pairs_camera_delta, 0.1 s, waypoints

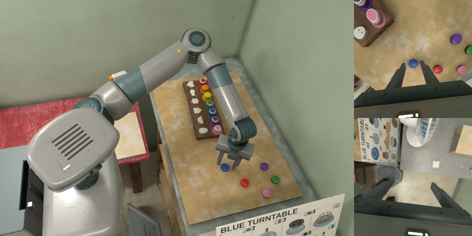R 183 447 369, -7 59 81, 24 79 -56, 128. L 203 189 1097, -6 58 81, 94 31 -15, 52. Base. Camera 1888, 6 -59 -81

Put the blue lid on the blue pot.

R: position x=+0 y=+0 z=+0 rotation rx=+0.0 ry=+0.0 rz=+0.0 | L: position x=-1 y=+9 z=+12 | base forward=+0 left=+0 turn_left=+0.0
